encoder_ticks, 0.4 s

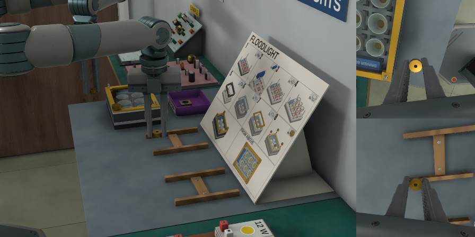R joints 95 14 -98 69 -84 85 -51, 721 -55 63, 0 -1 -100, 96 26 0, 24. L joints 93 38 -88 130 -86 91 53, 452 138 81, 0 0 -100, -63 -77 0, 24. Torso joints 649. Base. Camera 1112 -1189 657, -26 87 -42, 96 27 -2
3129,2203,935,2831,1097,3021,1471,24,3101,2477,1046,3527,1065,3087,2652,24,649,0,0,2048

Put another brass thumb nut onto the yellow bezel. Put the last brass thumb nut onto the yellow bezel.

3145,2108,975,2809,1104,3061,911,0,3184,2516,1057,3506,1153,3101,3218,0,648,0,0,2048
